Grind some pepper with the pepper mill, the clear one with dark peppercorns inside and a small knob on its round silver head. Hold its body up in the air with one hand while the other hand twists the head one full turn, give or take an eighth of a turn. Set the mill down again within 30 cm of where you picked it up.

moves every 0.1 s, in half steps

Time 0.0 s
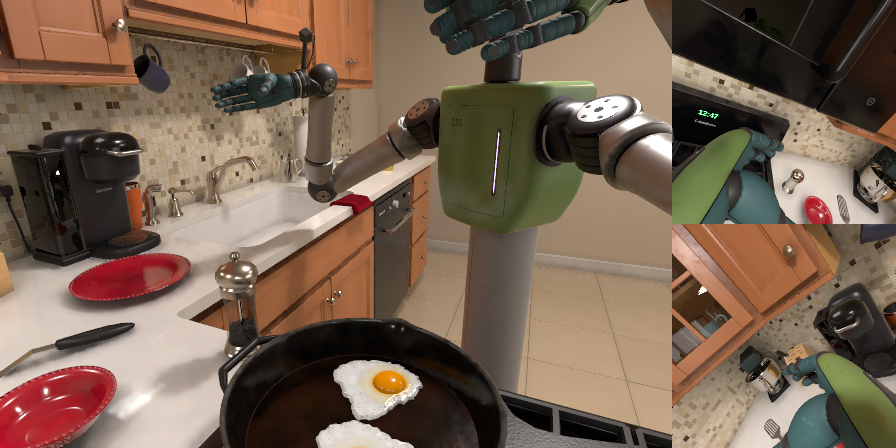C518 R450496472461521410408497539096t515488623i521606624m504606625r487607622l472604602e489564543 L525487344414543527531502595096t515512623i521394624m504394625r487393622l472396602e614540335

hold
R502510493 L496504509500500498500
R506526482500498500500 L487510522501498496500
R511548468500494500500 L476518543504494491500
R515566455502492500500 L466524562504492484500
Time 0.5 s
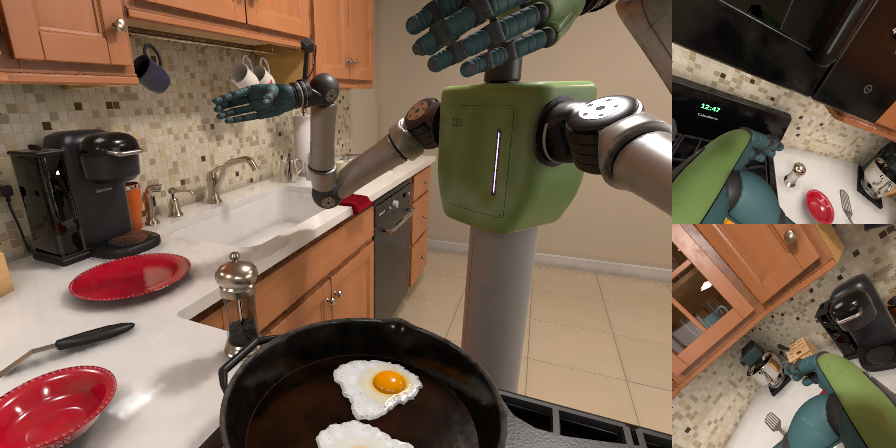C518 R452503466464522409407497536096t515488623i521606624m504606625r487607622l472604602e492568542 L522490351416547525528499596096t515512623i521394624m504394625r487393622l472396602e610538335

R519578446501492498500 L459528574504492483500e435460496
R520584441501492498500 L456532577503492481500e441444496
R520586441500490500500 L456536577505490480500e444432500
R518586442502490500500 L456536577507488478500e435428506
R516586442501490498500 L453538576506486476500e425426515
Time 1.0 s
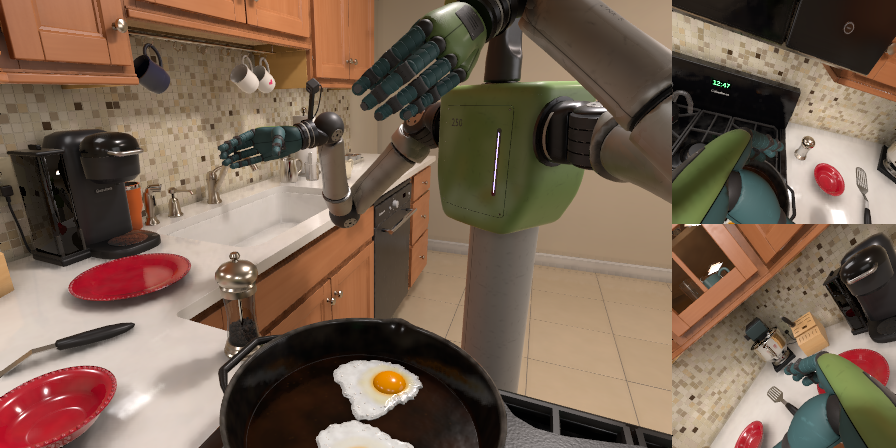C518 R457526450472524407404497528096t515488623i521606624m504606625r487607622l472604602e505583539 L510499372424562519517490598096t515512623i521394624m504394625r487393622l472396602e593523335

R516584440501490498500 L453540574504486474500e419426523
R516584440501488498500 L455542573503484472500e427416529
R516584440502488500500 L455542567505482472500e437404537
R513586439502488500500 L458538556505482472500e446406540
R511584437501486498500 L462538547503480472500e450418546
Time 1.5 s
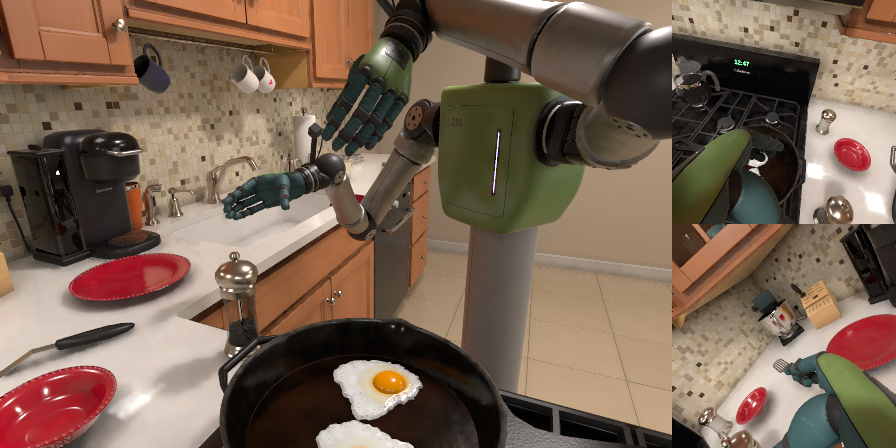C518 R461550433483525405402498517096t515488623i521606624m504606625r487607622l472604602e517593537 L499511389439579510497485599096t515512623i521394624m504394625r487393622l472396602e574500344

R508580440501484498500 L468536537504480474500e454432547
R504576443503484497500 L472532528502480475500e460444545
R502562452503486497500 L479526516501484479500e469458539
R501544465502490500500 L485518508500488485500e480472528
R501524481500494500500 L492510502500492492500e489486515
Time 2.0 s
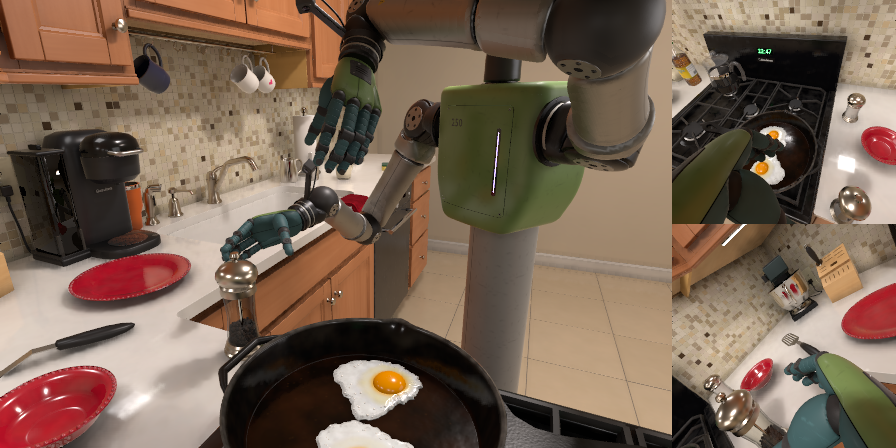C518 R463566420495527404400500505096t515488623i521606624m504606625r487607622l472604602e520595534 L493518394454589502478486597096t515512623i521394624m504394625r487393622l472396602e564486355

L498504500501498496500
hold
hold
R498500499
R497508488
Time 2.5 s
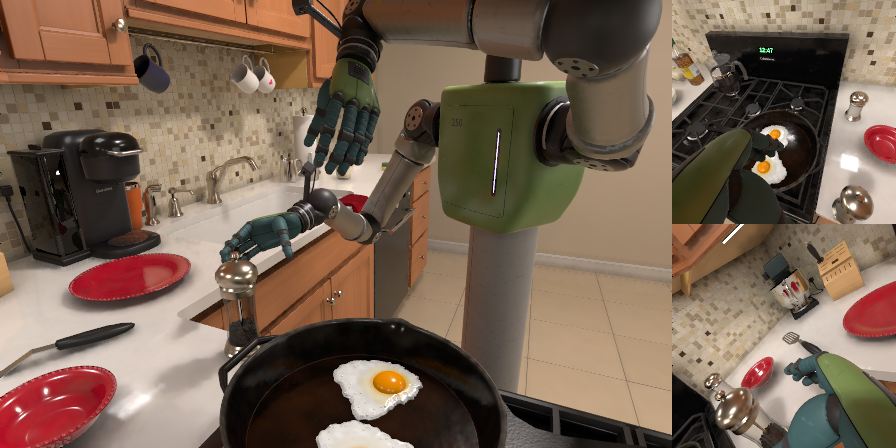C518 R462567420496527404400500504096t515488623i521606624m504606625r487607622l472604602e520595534 L493519394455589502478486597096t515512623i521394624m504394625r487393622l472396602e564485355

R497516478498500500500t500502501i500498501m500497500r500497500l500498501
R495528462496500501500t500508501i500492501m500492500r500492500l500494503
R494538450494500501500t500504501i500497501m500499500r500495500l500496502
R494540442492500502500t500518503i500490502m500494500r500493500l500495503
R495538441492500502500t500504500i500497500r500497500l500501500e518512448
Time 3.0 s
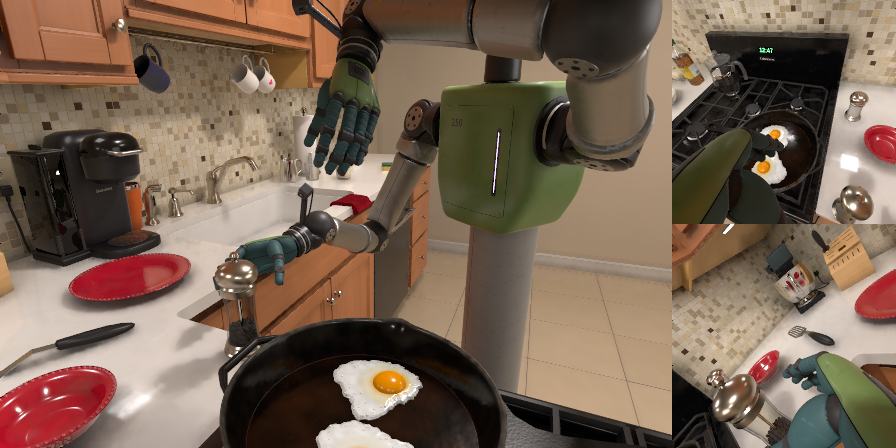C518 R461576407496522403400499504084t515499626i521597626m504601625r488599622l472599605e524598524 L493519394455589502478486597096t515512623i521394624m504394625r487393622l472396602e564485355

R496534437494500501500r500496500l500501500
R496528437494500501500t500499499i500498499m500494500r500496500l500497501
R497522439494500501500t500506499i500492499m500490500r500491500l501491504
R498516445494500501500t500511500i500489500m500488500r500488500l501492503
R498510453t500511500i500489500m500488500r500488500l501493503
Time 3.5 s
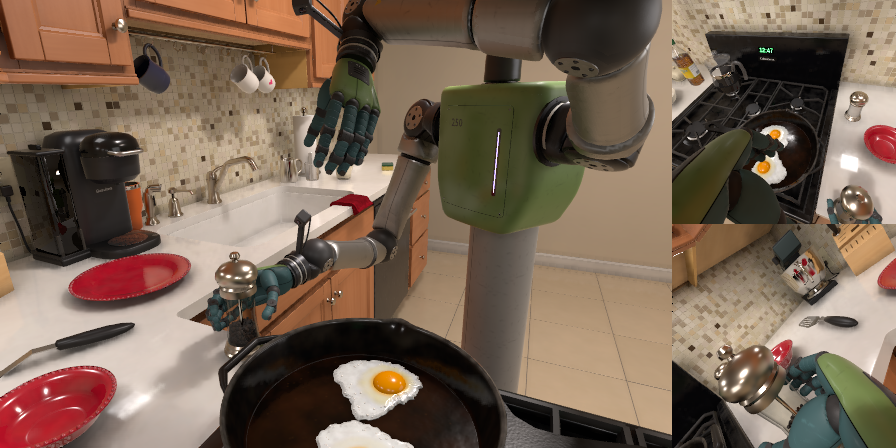C518 R460582391496517402400498503065t515507625i521587625m504587625r488587622l473591608e528599509 L493519394455589502478486597096t515512623i521394624m504394625r487393622l472396602e564485355

R498506461498502500500t500511500i500488500m500488500r500488500l500491501
R498502476t500510500i500490500m500490500r500495500l499489500
R499502486498500500500t500509499i500495499m500498499r500495500l499492500
R499500494t500498500i500499500m500499500r500498500l500501500
R501500496t500501500i500499500m500498500r500496500l500499500
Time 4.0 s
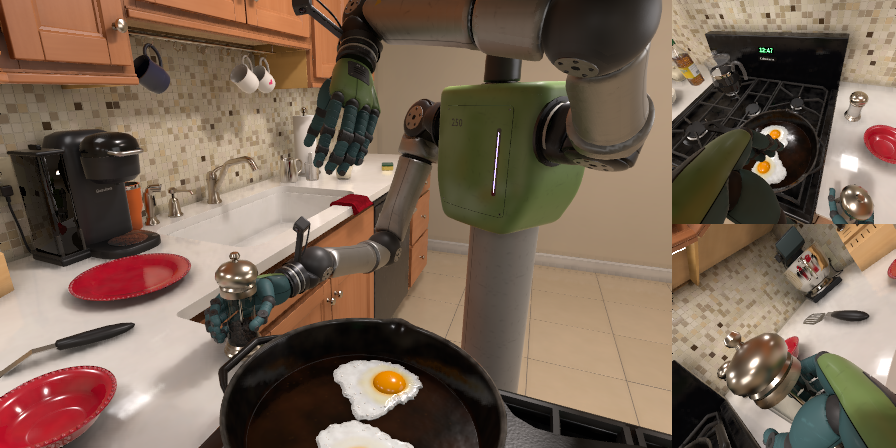C518 R460582386496515401400497504046t515517624i521577625m504578625r488578622l472582610e530599502 L493519394455589502478486597096t515512623i521394624m504394625r487393622l472396602e564485355

Rt500509499i500494500m500496500r500498500l500497500
Rt500502500i500498500m500499500l500499500
Rt500508499i500496500m500498500l500498500
Rt500496500i500502500m500500501
Rt500501500i500498500m500498500r500497500l500499500
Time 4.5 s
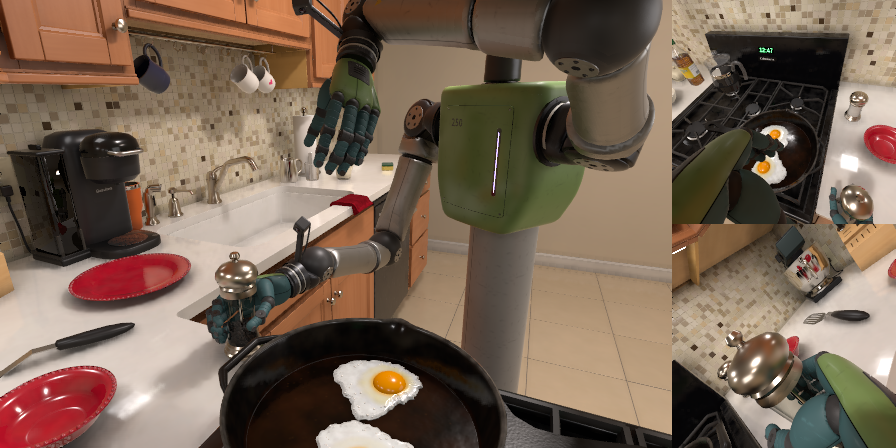C518 R460582386496515401400497504037t515522624i521573625m504575626r488576622l472578609e530599502 L493519394455589502478486597096t515512623i521394624m504394625r487393622l472396602e564485355

Rt500502501i500495500m500495500r500495500l500496500
Ri500495500m500494500r500495500
Rt500504500i500495500m500495500r500495500
Rt500505500i500495500m500495500r500495500l500502500
Rt500505500i500495500m500495500r500495500
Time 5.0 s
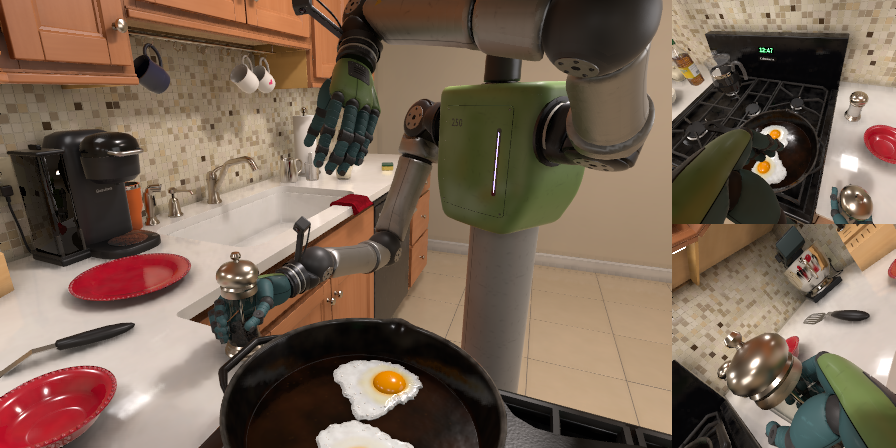C518 R460582386496515401400497504025t515527624i521566625m504568625r488568622l472576610e530599502 L493519394455589502478486597096t515512623i521394624m504394625r487393622l472396602e564485355

Ri500495500m500495500r500495500
Rt500504500i500501500m500495500r500495500
Rt499505500i500501500m500495500r500495500
Rt499500500m500495500r500495500
Rm500495500r500495500l500501500
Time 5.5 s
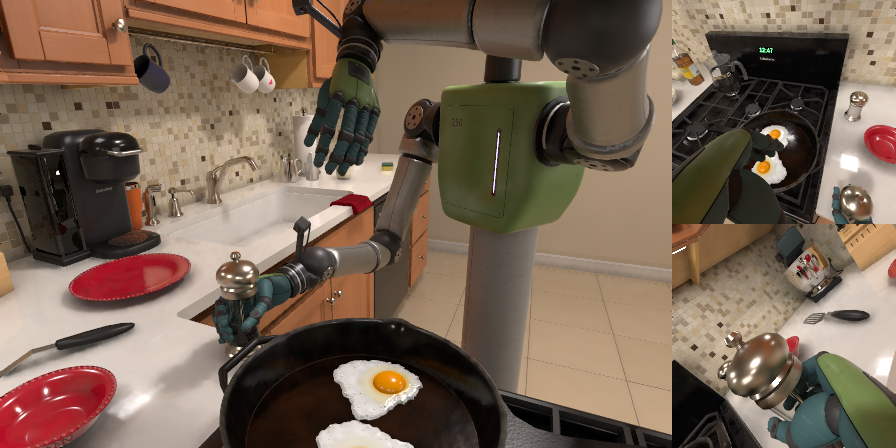C518 R460582386496516401400497504017t515530625i521565625m504560626r488561622l472578609e530599502 L493519394455589502478486597096t515512623i521394624m504394625r487393622l472396602e564485355

Rm500494500r500495500
Rm500494500r500495500
Rm500494500r500499500
Rt500503500i500499500m500499500r500499499l500501500
Rt502517495i500492498m500498498r500497499
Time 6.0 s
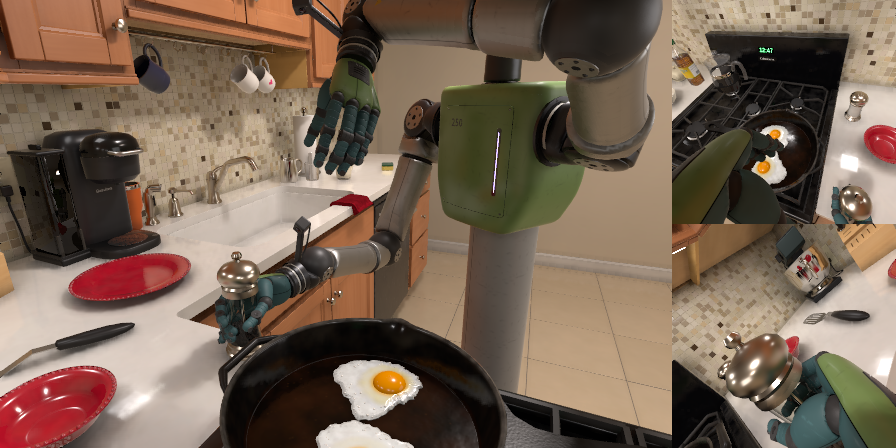C518 R460582386496516401400497504014t515529625i521565625m504553626r488557622l472579610e530599502 L493519394455589502478486597096t515512623i521394624m504394625r487393622l472396602e564485355

Rt504531488i499485495m500495496r500496498l500499500
Rt505537482i499481493m500492495r501495498
R498496500t503530485r501493497
R500478500500500506500t502526488l500499500 L496506501e500496502
R504458499501498514500t502524489 L492514500e501492504
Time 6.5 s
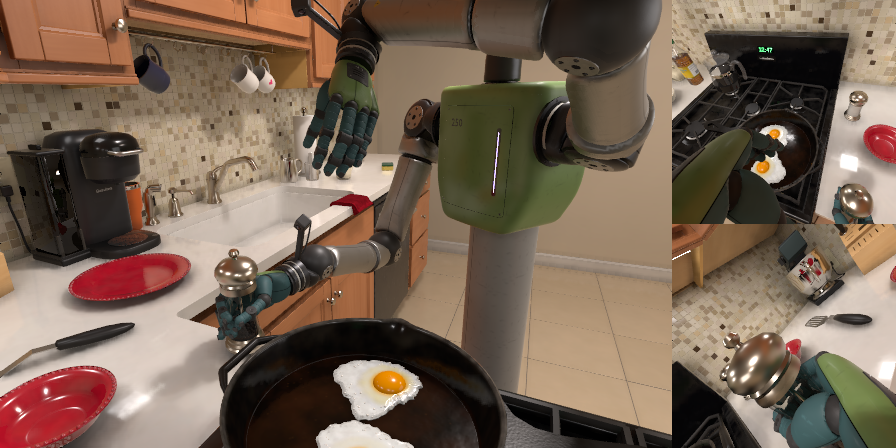C518 R460579386495515401400494504000t515540621i520558623m504547621r488554620l472578609e530599502 L493520394455589503478486597096t515512623i521394624m504394625r487393622l472396602e564485355

R510446499502496524500i500487496 L490520501e501486506
R515446500502494531500 L488524501e502482508
R518454499502494532500 L488526501e502480510
R522462498500496533500 L488526501e501480512
R526474498500496533500 L488526501e499480513
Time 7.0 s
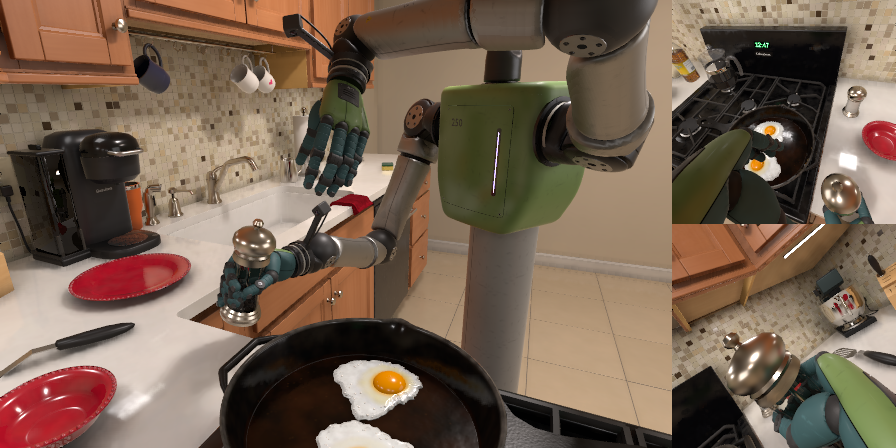C518 R465567386495515401406466499000t515540621i521558623m504547621r488554620l472578609e527598503 L489527395455589502478486597096t515512623i521394624m504394625r487393622l472396602e564481358

R529480499502494532500 L488524501e499480513
R523488500502496526500 L488522501e499484513
R516494500501498518500 L492516500e498490509
R510498499501498510500 L496508499e499496504
Rm501497498l500499500
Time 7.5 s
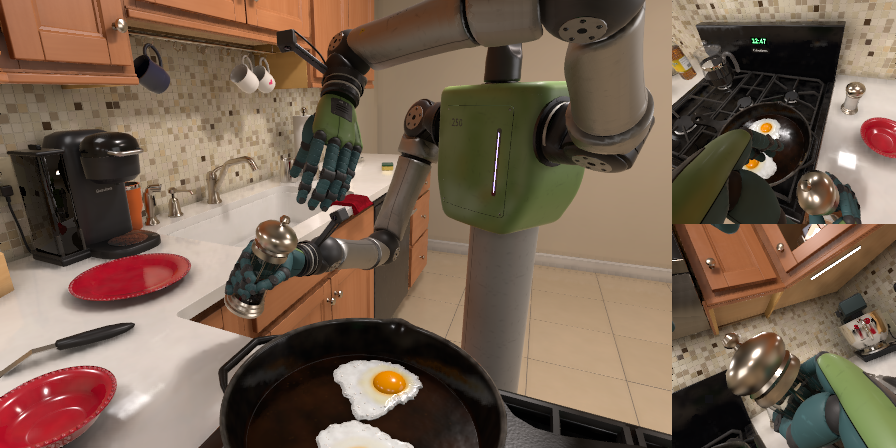C518 R469565385495516401414449496000t515540621i521558623m504547621r488554620l472578609e529599505 L487531395455589502478486597096t515512623i521394624m504394625r487393622l472396602e564477360

hold
hold
hold
hold
L496512499t500495501i500505501m500506500r500506500l500504502
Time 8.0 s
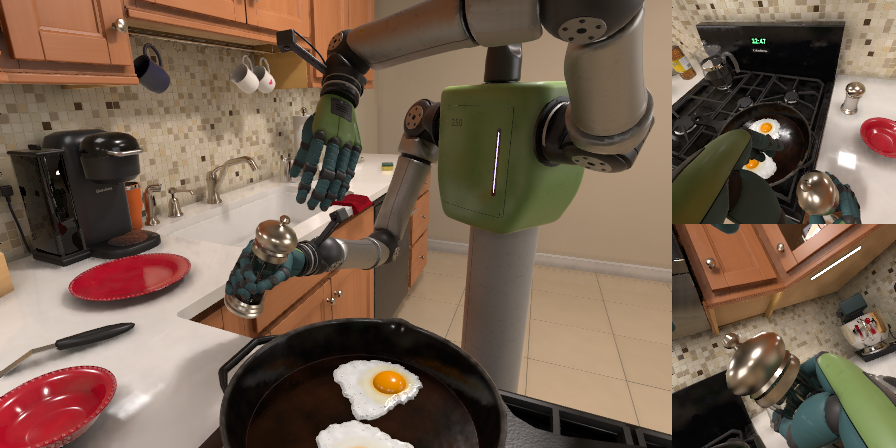C518 R469565385495515401414449496000t515539621i521558623m505546621r488554620l472577609e529599505 L487531395455589502478486597096t515512623i521394624m504394625r487393622l472396602e564477360

L489522499t500489501i500511501m500511500r500511500l500508504
L483534496500500502500t500489503i500507502m500505500r500506500l500504502
L479538497t500498500i500501500r500501500l500497499
L477542498500500502500t500498500i500502500m500503500r500503500l500499500
L479542499500500502500t500487501i500508501m500505500l501504502
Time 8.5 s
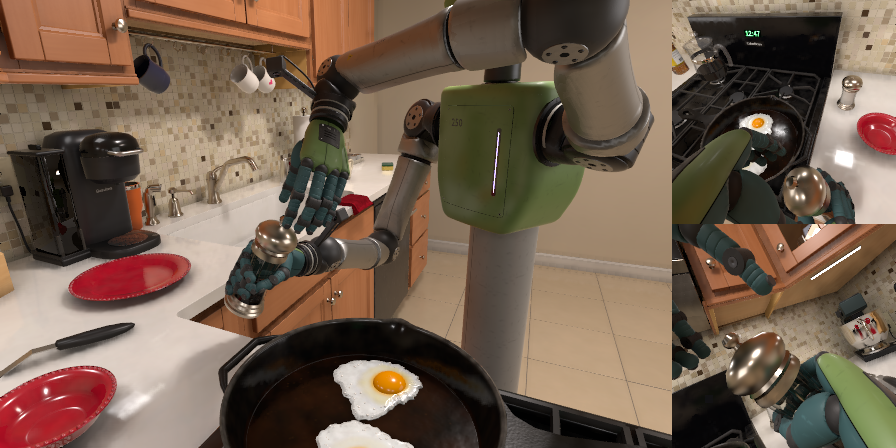C518 R469565385495516401414449496000t515539621i521558623m505546621r488554620l472577609e529599505 L482541394454589503478486597084t515502625i521404626m504402625r488402622l472399604e560482360

L479542499502500501500t500501499i500500499m500502500r500502500l500501501e484518502
L479538499t500499499i500502499m500504500r500504500l500503502e486516503
L484532500500502502500t500503499m500505500r500505500l500504502e488516503
Rt504524489i499488496m500497497r500496498l500499500 L485526500t500498500i500504500m500505500
L490518501500500502500t500496500i500506500m500505500r500505500
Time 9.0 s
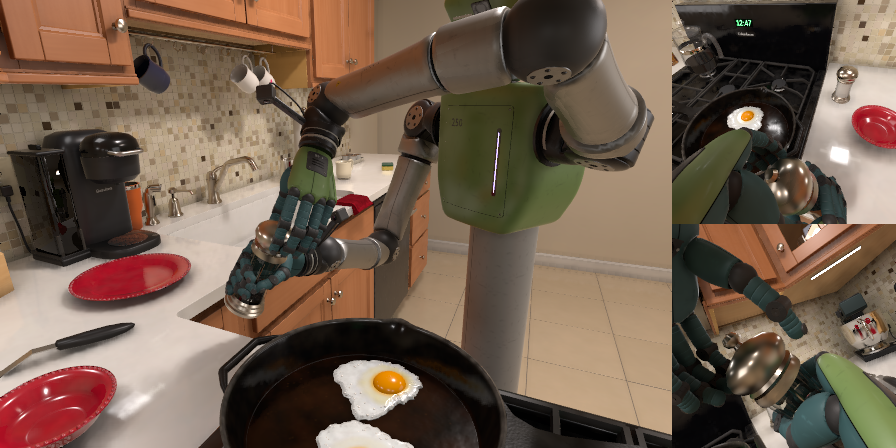C518 R469565385495516401414449496000t515539621i520558622m505546620r488553619l472576609e529599505 L477550394453588504479484597075t515498625i521408625m504409625r488409622l472406607e556487361

L494512501i500506500m500505500r500505500l500504501
Rt503525489m500500501l500499500 Lt500497500i500505500m500505500r500505500l500504502
L500502500t500497500i500500501m500505500r500505500
Lt500496500i500499500m500505500r500505500l500507501
Rl500498500 Lm499500500r500505500
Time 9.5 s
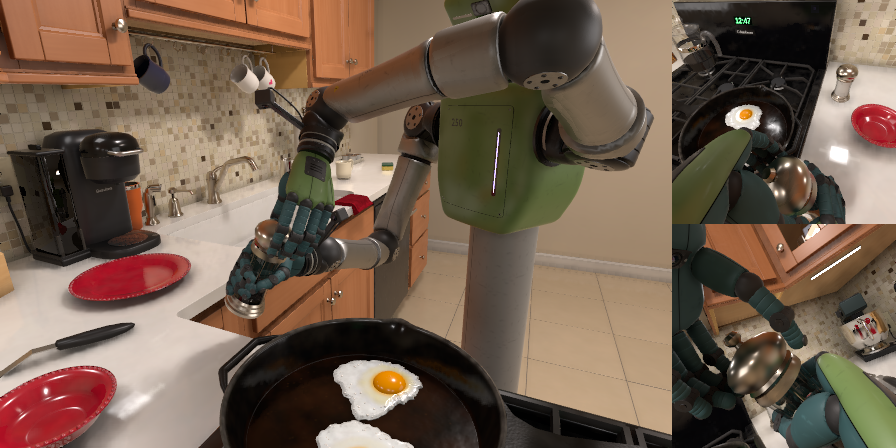C518 R469565385495515401414449496000t515539621i520558622m505547621r488552619l472575609e529599505 L476551394452588504479484597065t515493625i521412626m504415625r488416622l472414609e555488361

Lt500497500i500498500m500499500r500505500
Lt500496500i500498500r500505500l500504500
Rl500498500 Lr500505500l500504500
Lt500496500r500505500l500504500
Lt500496500r500505500l500504500
Lt500496500r500499500l500504500
Rt503524489l500498500 Li500502500m500501500r500493500l500495500
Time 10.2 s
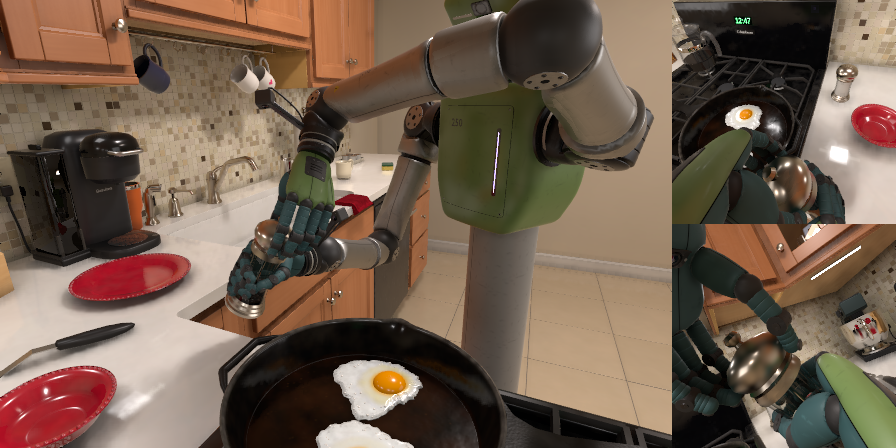C518 R469565385495515401414450496000t515539621i520558622m505547621r488552619l472573609e529599505 L476551394452588504479484597061t515487625i521410625m504413625r487423622l472422609e555488361

Lt501481497i500510500m500506499l500493500
L500500500500502500500t502468492i499518499m500510498
L500500500494510500500t503462489i499521499m500513498r500500499
L500498500486522501500t503465489r500505499
L500498500476542502500t502463488i500524497m501517497l500503500
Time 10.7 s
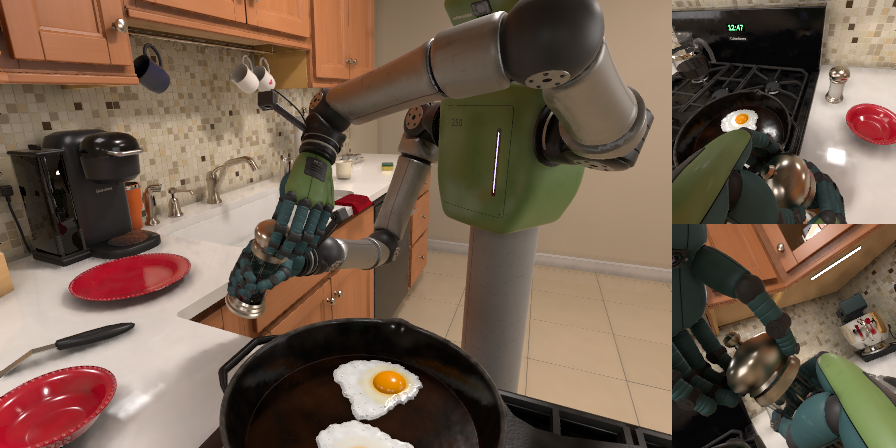C518 R469565385495515401414449496000t516539621i520558622m505547621r488552619l472571609e529599505 L476551394452588504487489599054t517482624i521412625m503414625r488418621l472415610e556487361

L501498498466562503500r500505500e531482482
R500500500t501524490l501498500 L501498498458576504500r500505500e543480475
L500498498454586505500e552484468
L500498498452590504500t502461487i499521498m501515497r500501500e559490463
L500496500450590504500r500498500e562494462
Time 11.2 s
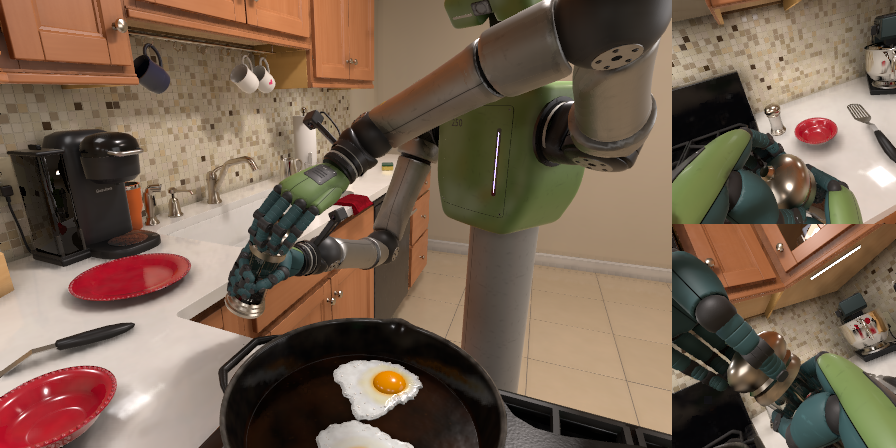C518 R469565385495515401414450496000t516539621i520558622m505546621r488552619l473570609e528599505 L476552394453588505556525579054t516484624i521414625m504415625r487423621l472418610e568484353

L500496500448590507500e566500461
Ri500489497 L498496500450590506500t501461487r501501500e569520454
L498496500450590506500r501504500e564522461
L498496500450592506500e552502479
L499494502450592506500e534484496
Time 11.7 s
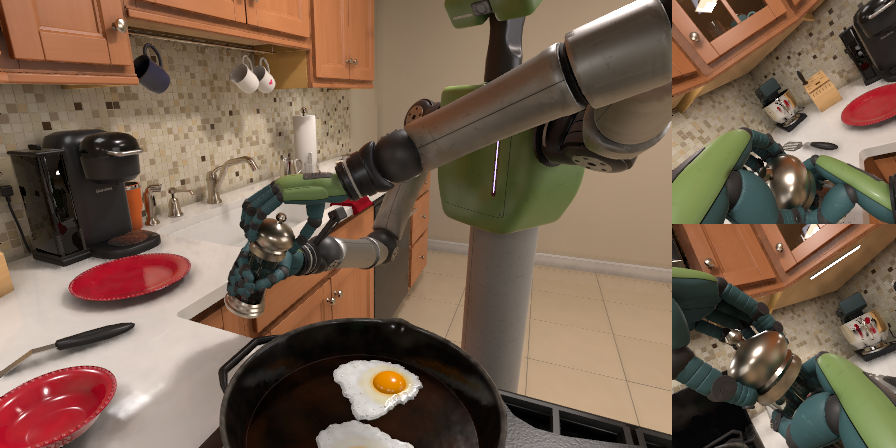C518 R469565386496515401413450496000t516539621i520559623m505546621r488552619l473570609e528599505 L477552394453588504588547493054t515484624i521415625m503415625r488422621l472418610e584486344

L499494502450592506500r500501500e512476507
L499494502452592506500e493480512
L497494503452592504500e477488514
L499496502450592504500e461494518
Rt500523490r501498500l500499499 L497496503450592504500e452500520
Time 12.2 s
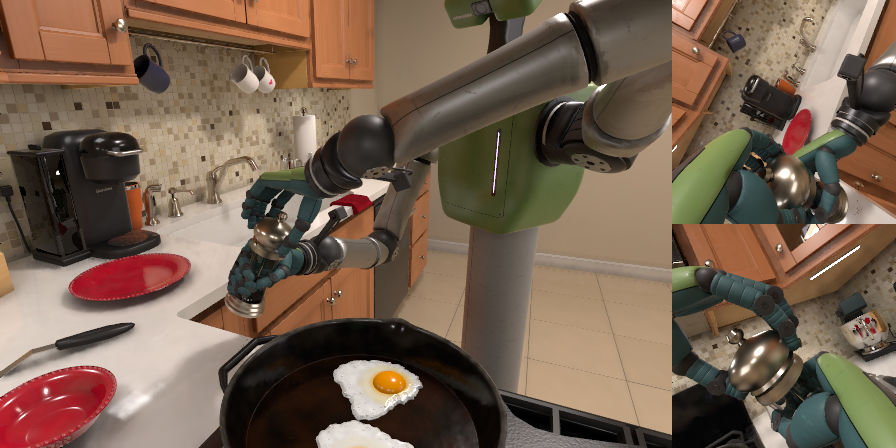C518 R469565386496515401414450496000t516539621i520558623m505546621r488552619l473570609e528599505 L477552394452588504542527413053t516484624i521415625m503415625r487422622l472418610e582482347

L497496505450594504500e444510522
L497496505450592504500e437512526
L497496505449590503500
L497496505449590503500
L497496505450592504500
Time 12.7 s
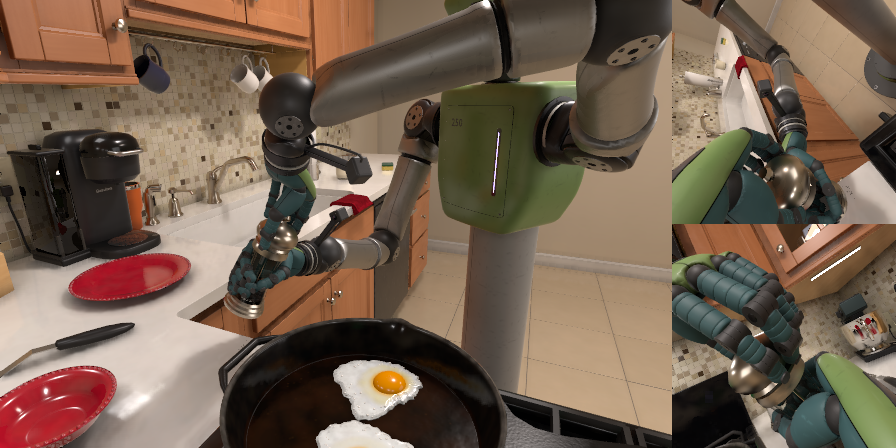C518 R469565385495515401414449497000t515539621i520557622m505546621r488553620l473571609e529599505 L477552393452588504458482411053t516483624i521415625m503415625r487422622l472418610e566483355

Ri501491497r500496498 L497496505450592504500
L498496507450590504500e452472562
L498496507448590505500e462466563
Ri499493499l499498500 L500498506448592505500e473466556
L500498506448592505500e482480535
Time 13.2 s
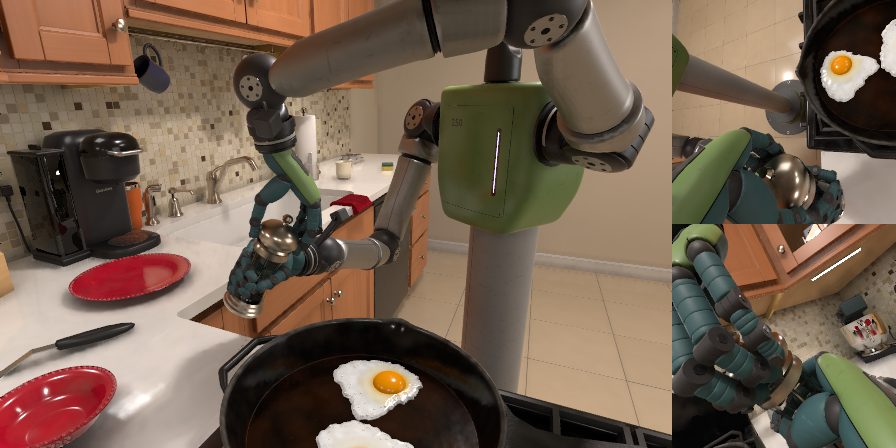C518 R469565385495515401414449497000t515539621i521556622m505546621r488553619l473571608e529599504 L477551393453588505412453489053t516483624i521415625m503415625r487422622l472418610e554476370

L500498506450590504500e491498513
Rt501523491i500490497r500497499 L499498504450592504500e498492509
L499498504450590506500e504492501
L501498506450588506500e512488497
L501498504456580505500e515480500
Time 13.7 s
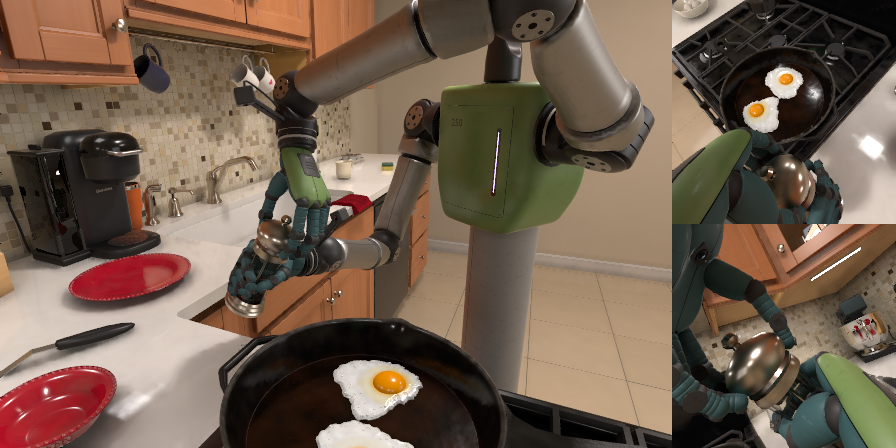C518 R469565385495516401414449497000t515538622i522558623m505546621r488552619l472571608e529599504 L476551393453588504444466576053t516483624i521415625m503415625r487422622l472418610e554475372

L499498504462570503500
L499498504472552503500
L501498504482532502500
L500498502490516501500
L500498502
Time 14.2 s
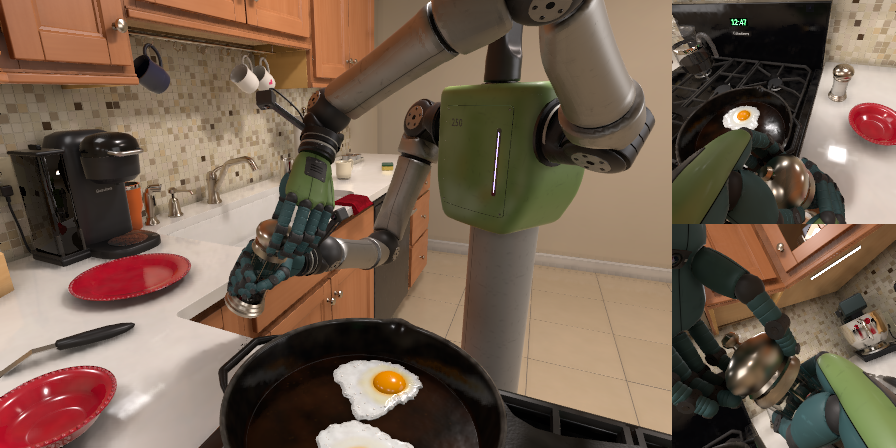C518 R469565385495516401414450496000t515538622i522558623m505546621r488552619l472570608e529599505 L476551394453588505482485597053t515483624i521415625m503415625r487422622l472418610e557471371

hold
hold
hold
hold
L500496500
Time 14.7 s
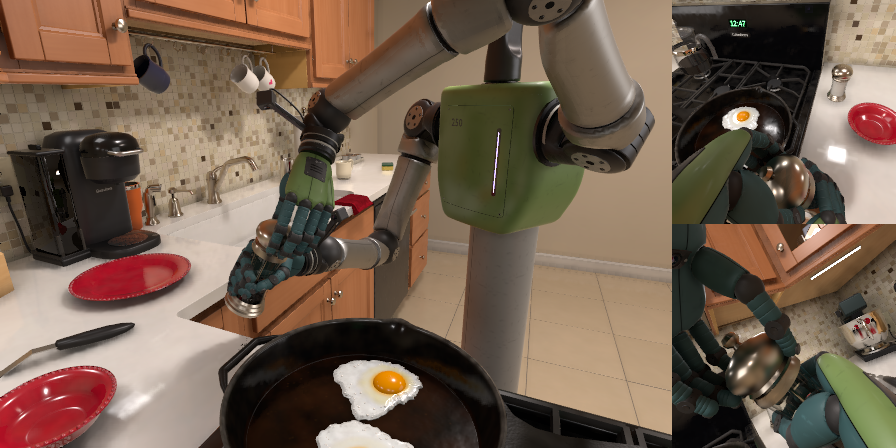C518 R469565385495516401414450496000t515538622i522558623m505546621r488552619l472570608e529599505 L476551394453588504482486597053t515483624i521415625m503415625r487422622l472418610e557471372

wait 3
Lt500480496i499510499m501508499r500501500
Lt501500500i500501500m500501500r500501500
Lt500501500i500499500m500499500r500499500l500499500
Lt500501500i500499500m500499500r500498500l500498500
Rt502523490m500499499l500498500 Lt500501500i500498500m500498500r500497500l500497500
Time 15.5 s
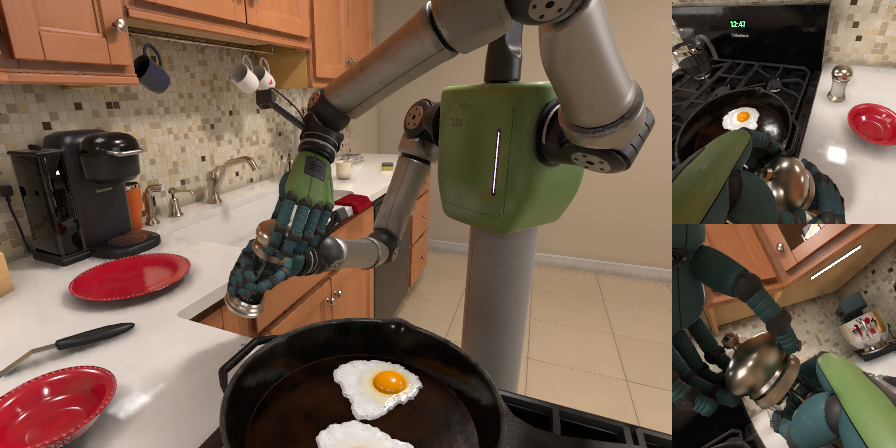C518 R469565385495516401414450496000t515538622i522558623m505546621r488552619l472570608e528599505 L476551394452588504482486597059t515486624i521412625m503412625r487420622l472417610e557471372

L502498501500500500500t500502500i500498500m500498500r500497500l500496500
Lt500511500i500492500m500492500r500490500l500493499
L500500500t500511500i500492500m501492500r501490500
Lt500507500i500495500m501494500r500494500
L500502500i500501500m501501500
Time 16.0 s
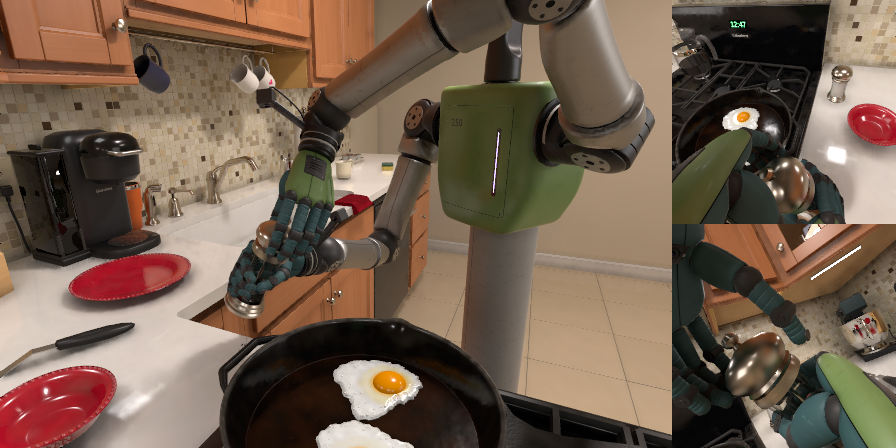C518 R469565385495516401414450496000t515539622i522558623m505546621r488552619l472570609e529599505 L476551394452588504482486597077t515496624i521404625m504404625r488410622l472410609e557471372

Lt500499500i500504500m500504500r500501500
Li500505500m500505500
Li500505500m500505500
hold
L506490500t500507500i500495500m500495500r500493500l500493497
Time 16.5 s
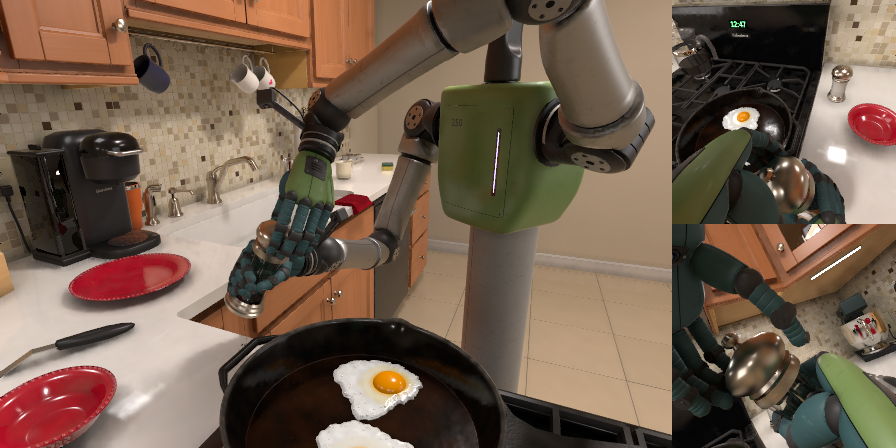C518 R469565385495516401414449496000t515539622i522558623m505546621r488552619l472570609e529599505 L477551394453588504482486597070t515495624i521410625m504410626r488410622l472410609e557471372

L516472500t500513500i500488500m500488500r500487500l500489495
L532452498t500516499i500485499m500484500r500484500l500487494
L548440500
R496500501499500496500 L558434502
R488502501498502490500 L567438504e563460488
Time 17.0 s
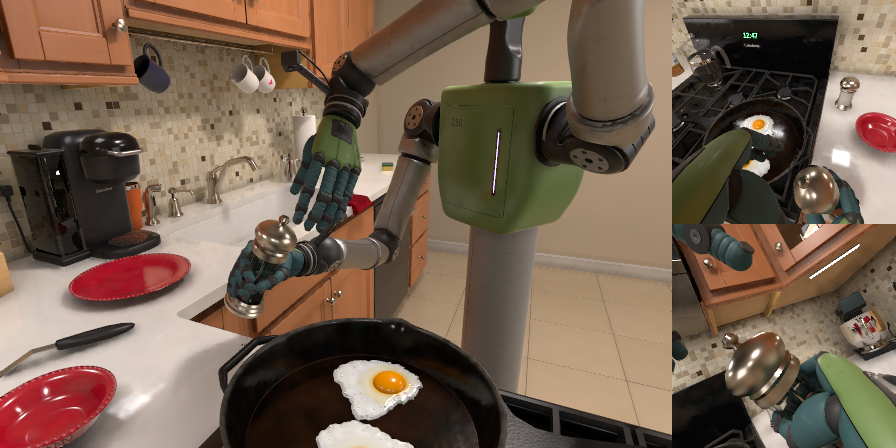C518 R469565385496515401413451497000t515539622i522558623m505546621r488552619l472570609e529599505 L488536394452588504482486597096t515512623i521394624m504394626r488393622l472395602e568464368

R479506499498502482500 L572448507e565464490
R473510501496502474500 L578456507e565472488
R471516501497504470500 L570468509e557480488
R475524500496504468500 L556480509
R479528499494504468500t503523491l501498500 L534490506
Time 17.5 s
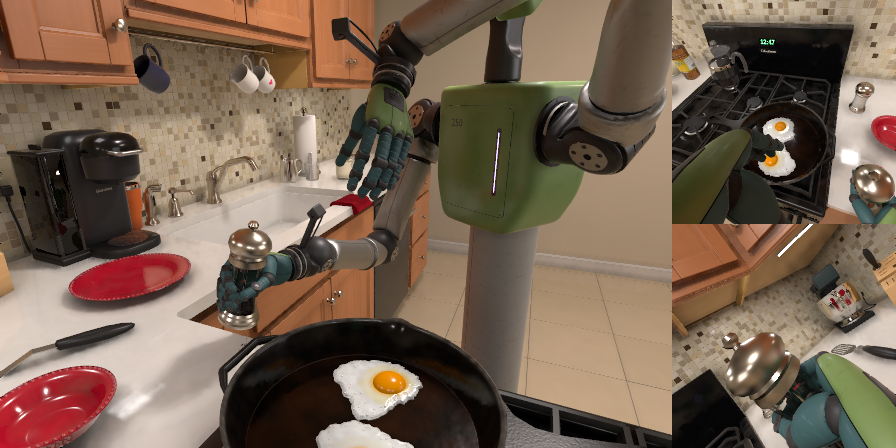C518 R462570385496511401403475501000t515539622i522558623m505546621r488552619l472570609e528598503 L506527396452588504482486597096t515512623i521394624m504394626r488393622l472395602e584457365

R484534500495504470500
R490538501496504474500e511504495
R494542501496504476500
R498538500498502482500 L500500500
R500526500500500492500
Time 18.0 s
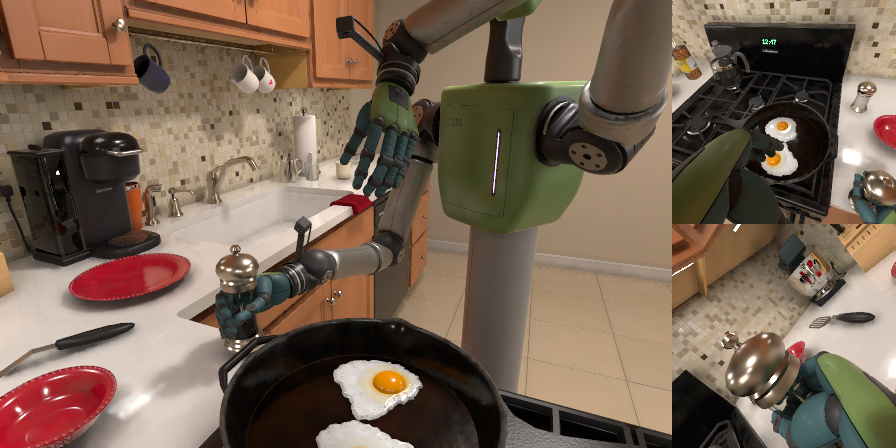C518 R460580385495508400400496504000t515538622i522558623m505546621r488552619l473570609e532599501 L507527396453588504482486597096t515512623i521394624m504394626r488393622l472395602e585456365

R500514500501500498500
R500508500
R500504500
R500502500
hold
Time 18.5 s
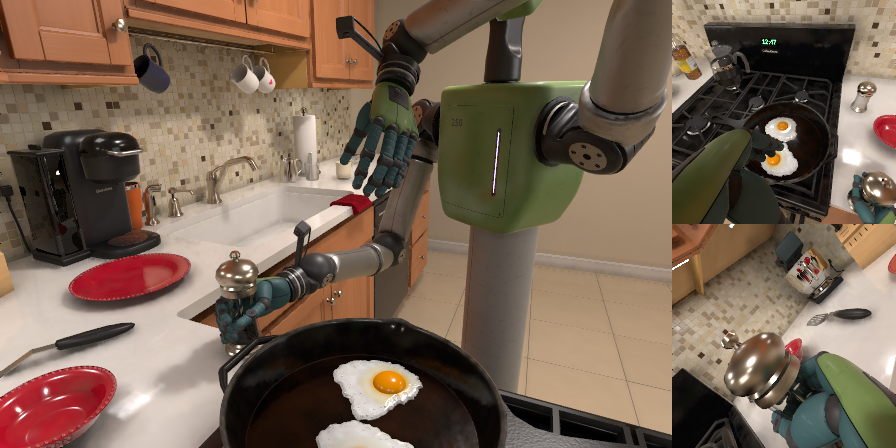C518 R459582385495508400400497504000t515538622i522558623m505546621r488552619l473570609e532599501 L507527396453588504482486597096t515512623i521394624m504394626r488393622l472395602e585456365

hold
hold
hold
L500502500
hold
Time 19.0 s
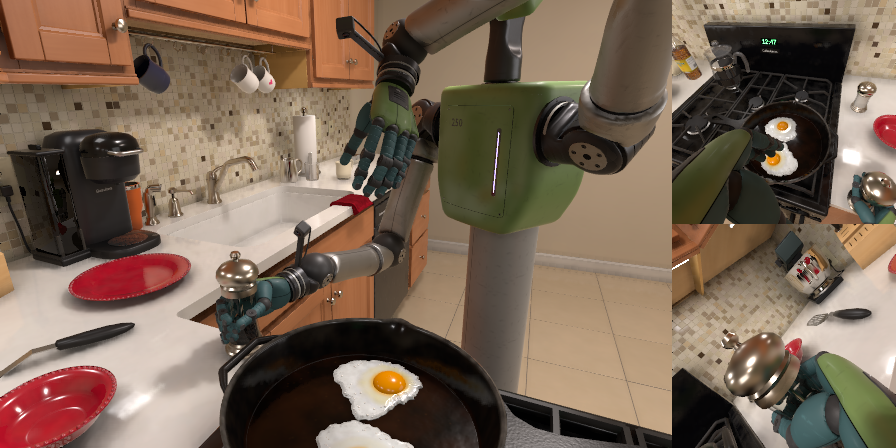C518 R460582385495508400400497504000t515538622i522558623m505546621r488552619l473570609e532599501 L507527396453588504482486597096t515512623i521394624m504394626r488393622l472395602e585456365

hold
hold
R500500500500500500500t501512496i499495499r500499500l500499500
Rt499500500i500501500m500499500r500499500l500500501
Rt500499500m500501500r500501500l500501500
Rt500499500i500501500m500502500r500502500l500502500
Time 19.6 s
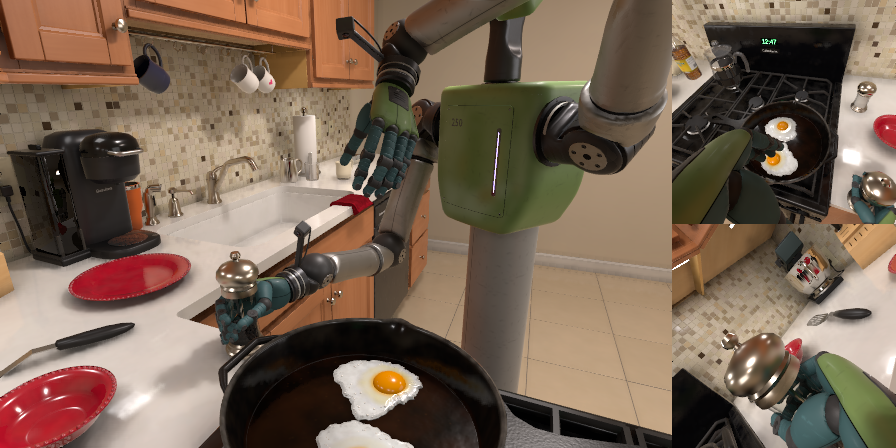C518 R459582385495508400400497504002t514535622i522560623m505546621r488552619l472571609e532599501 L507527396453588504482486597096t515512623i521394624m504394626r488393622l472395602e585457365

Rt501500499i500501500m500504500r500503500l500503499
Rt500499499i500502500m500504500r500504500l500503500
Rt500491501i500511501m500514502r500513501l500508500
Rt500481502i500521501m500519503r500519502l501511501
Rt501479502i499524501m500523504l501513501
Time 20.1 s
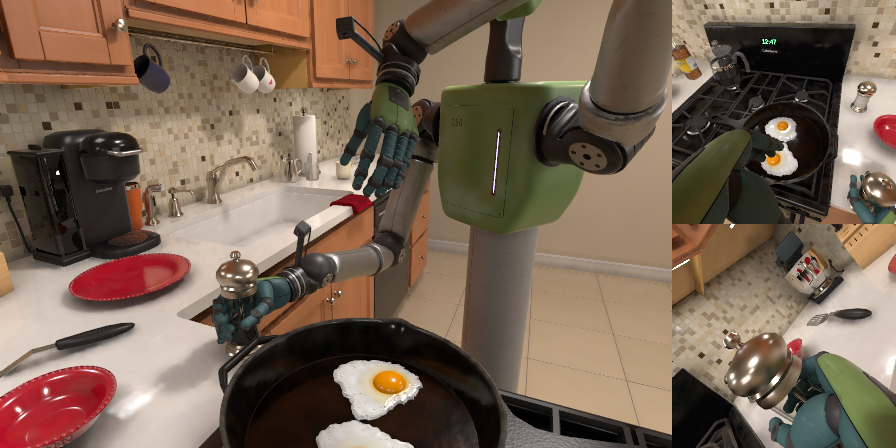C518 R460582385496508400400497504023t515527623i522570624m505560622r488565620l472580609e532599501 L507527396453588504482486597096t515512623i521394624m504394626r488393622l472395602e585457365

Rt500487501i499513501m499517503r500515501l501507500
Ri500502501m499513502l500502500
Ri500496500r500506500
Rm500504500
Ri500498500r500501500
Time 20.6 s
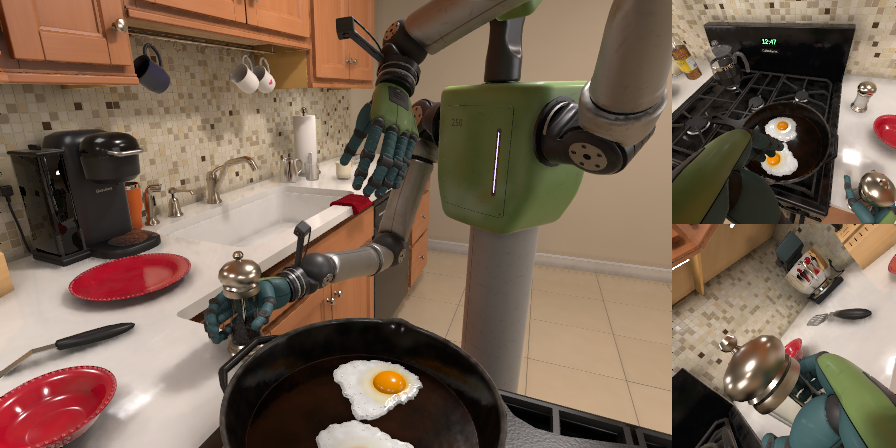C518 R459582385496508400400497504051t515514624i521581625m504579626r488580621l474583611e532599501 L507527396453588504482486597096t515512623i521394624m504394626r488393622l472395602e585457365

R501500506t500495500i500504500m500505499r500505500l499507498
R501498514t500490500i500510500m500511500r500511500l499512496
R501498527t500485500i500515500m500515500r500515500l499516494
R500494541t500482500i500517500m500517500r500516500l500512495
R502490555t501483499i500514500m500517500r500513500l499513494
